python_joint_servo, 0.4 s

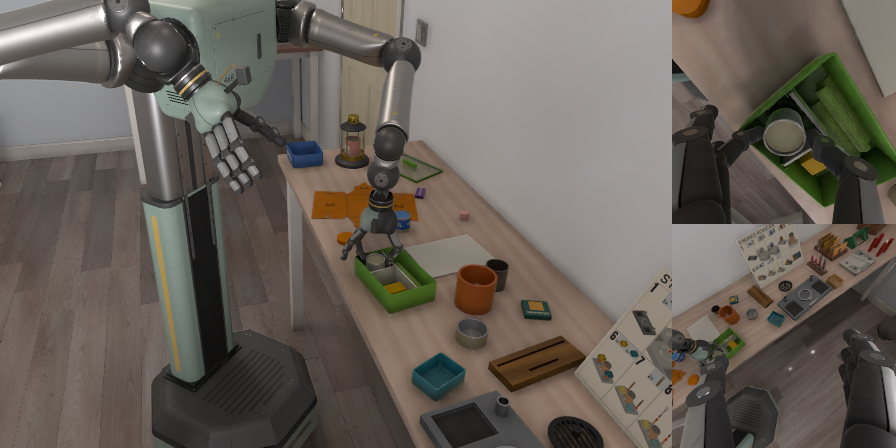R joints 52 108 -25 136 -60 11 -146, 462 -377 494, 65 20 -73, 24 -97 -5, 126, tips 0 -75 145, 23 74 147, 0 74 147, -23 74 147. L joints 81 14 -114 86 -63 -6 -7, 484 45 63, -3 -1 -100, 98 18 -3, 44, tips 0 33 145, 23 -80 145, 0 -29 146, -23 -77 145. Torso joints 856. Base. Camera 1017 -1110 903, -42 75 -51, 87 50 1
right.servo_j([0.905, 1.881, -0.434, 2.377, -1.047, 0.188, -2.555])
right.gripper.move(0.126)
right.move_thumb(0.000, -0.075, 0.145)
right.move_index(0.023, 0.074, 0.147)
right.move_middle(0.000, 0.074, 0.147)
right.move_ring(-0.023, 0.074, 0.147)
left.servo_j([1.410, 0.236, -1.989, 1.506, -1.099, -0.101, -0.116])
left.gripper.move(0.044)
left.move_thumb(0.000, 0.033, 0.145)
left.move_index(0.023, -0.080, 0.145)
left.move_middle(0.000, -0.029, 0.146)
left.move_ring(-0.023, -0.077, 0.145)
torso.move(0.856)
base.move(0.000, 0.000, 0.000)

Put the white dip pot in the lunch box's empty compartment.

right.servo_j([0.904, 1.881, -0.433, 2.377, -1.047, 0.188, -2.555])
left.servo_j([1.393, 0.230, -1.997, 1.485, -1.083, -0.109, -0.130])
left.gripper.move(0.029)
left.move_thumb(0.000, 0.026, 0.144)
left.move_middle(0.000, -0.020, 0.144)
